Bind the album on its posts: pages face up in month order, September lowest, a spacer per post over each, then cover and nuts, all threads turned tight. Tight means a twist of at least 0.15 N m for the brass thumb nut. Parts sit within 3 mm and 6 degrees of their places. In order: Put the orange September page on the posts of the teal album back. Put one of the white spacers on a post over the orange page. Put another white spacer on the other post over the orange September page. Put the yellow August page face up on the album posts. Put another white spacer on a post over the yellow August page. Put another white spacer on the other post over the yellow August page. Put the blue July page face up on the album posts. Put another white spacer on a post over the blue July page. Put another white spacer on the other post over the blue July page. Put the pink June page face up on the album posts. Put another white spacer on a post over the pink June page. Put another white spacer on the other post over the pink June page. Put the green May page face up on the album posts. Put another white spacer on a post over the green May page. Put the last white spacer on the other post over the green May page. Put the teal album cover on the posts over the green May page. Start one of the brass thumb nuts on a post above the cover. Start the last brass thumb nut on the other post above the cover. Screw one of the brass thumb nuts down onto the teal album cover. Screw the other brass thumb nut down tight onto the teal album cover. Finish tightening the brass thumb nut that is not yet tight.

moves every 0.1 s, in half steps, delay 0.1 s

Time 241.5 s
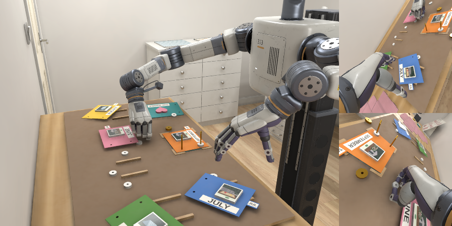C523 R474629499500600500534500406007t518532605i518564606m506543571r491540563l479539557e501575593 L542593407500600500597500476096t515512623i521394624m504394625r487393622l472396602e646548387

Rt500504499m500500497r500500497l501501497
Rm500500497
R500504503m500500497r499500497l500500498
R500494503t500503499m500500497l500500498
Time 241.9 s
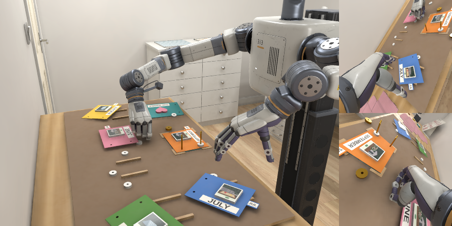C523 R474629499500600500534500406006t518532606i518564607m506543567r490540560l479540554e501575593 L542593407500600500597500476096t515512623i521394624m504394625r487393622l472396602e646547387

R501478502m500500497r500501497l500500498
R512460493t500502499i500497499r500501498l500501498
R527448479m500501499l500501499
R550448460r499502500
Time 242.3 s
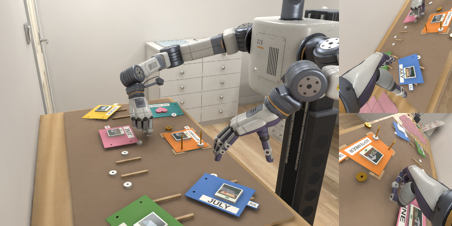C523 R478620497500600500534500406007t518532606i518563607m506544565r490541558l479541552e500572593 L542593407500600500597500476096t515512623i521394624m504394625r487393622l472396602e646548387

R567450443
R577458436e488478466
R580460434e488476459
R578464435e490484452
